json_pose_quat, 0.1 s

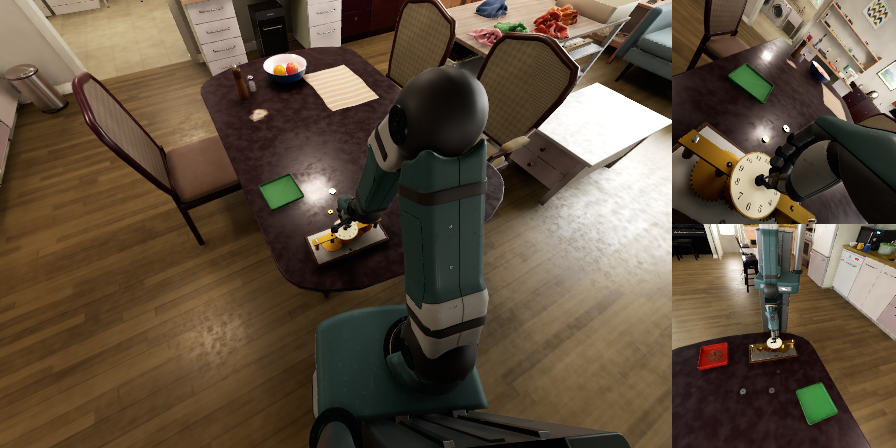R 481 98 145, 0 -3 -100, 97 23 0, 4, tips 15 37 123, 25 57 125, 6 55 125. Base. Camera 9 168 863, 54 -4 -84, -8 -100 0
{"arm": {"position": [0.481, 0.098, 0.145], "rotation": [0.009, 0.621, 0.784, -0.010], "gripper": 0.004, "thumb": [0.015, 0.037, 0.123], "index": [0.025, 0.057, 0.125], "middle": [0.006, 0.055, 0.125]}, "base": [0.000, 0.000, 0.000]}

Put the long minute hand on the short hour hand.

{"arm": {"position": [0.482, 0.097, 0.142], "rotation": [0.008, 0.621, 0.784, -0.009], "gripper": 0.000, "thumb": [0.015, 0.051, 0.119], "index": [0.022, 0.047, 0.121], "middle": [0.006, 0.050, 0.122]}}
